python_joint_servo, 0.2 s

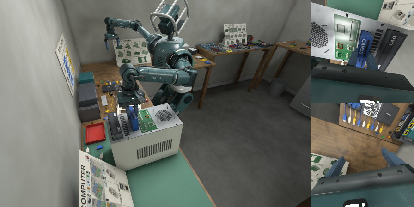R joints 145 68 -126 100 -69 102 -92, 401 -387 321, 0 -1 -100, 86 50 0, 110. L joints 118 66 -104 64 95 -105 -93, 468 540 292, 0 0 -100, 100 0 0, 25. Torso joints 342. Base. Camera 572 1063 759, -30 -74 -60, -93 37 2
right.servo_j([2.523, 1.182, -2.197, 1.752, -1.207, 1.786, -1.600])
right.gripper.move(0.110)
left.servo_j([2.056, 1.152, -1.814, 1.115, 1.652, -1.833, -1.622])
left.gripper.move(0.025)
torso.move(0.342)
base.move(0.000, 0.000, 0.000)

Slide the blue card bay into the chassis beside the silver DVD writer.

left.servo_j([2.014, 1.177, -1.813, 1.150, 1.651, -1.788, -1.611])
left.gripper.move(0.014)
